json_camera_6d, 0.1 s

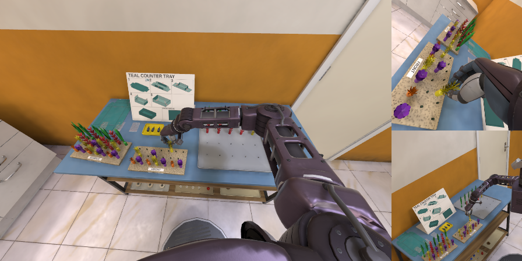R -122 56 614, 0 64 77, -95 -24 21, 14, tips 13 26 105, 20 53 105, 5 52 106, -8 36 47, -18 35 42. Base. Head -12 50. Camera 647, 0 -64 -77
{"arm": {"position": [-0.122, 0.056, 0.614], "rotation": [-0.322, 0.726, -0.607, -0.947, -0.244, 0.211], "gripper": 0.014, "thumb": [0.013, 0.026, 0.105], "index": [0.020, 0.053, 0.105], "middle": [0.005, 0.052, 0.106], "ring": [-0.008, 0.036, 0.047], "little": [-0.018, 0.035, 0.042]}, "base": [0.000, 0.000, 0.000], "head": [-0.203, 0.872]}

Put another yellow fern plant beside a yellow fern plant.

{"arm": {"position": [-0.160, 0.072, 0.618], "rotation": [-0.323, 0.727, -0.606, -0.946, -0.247, 0.208], "gripper": 0.000, "thumb": [0.014, 0.035, 0.102], "index": [0.020, 0.048, 0.104], "middle": [0.005, 0.047, 0.104], "ring": [-0.008, 0.035, 0.047], "little": [-0.018, 0.036, 0.042]}, "base": [0.000, 0.000, 0.000], "head": [-0.203, 0.872]}
